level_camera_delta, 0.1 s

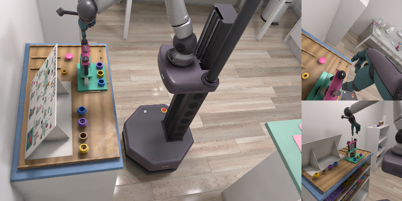R -170 838 983, 0 100 1, -16 -1 99, 49, tips 14 6 126, 17 90 127, 5 50 101, -10 40 66, -21 39 59. Base. Camera 1116, 14 79 59, 98 -17 0

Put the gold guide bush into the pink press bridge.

R500500500500500500547t501482497i505515497m501553524r500500499l499500500
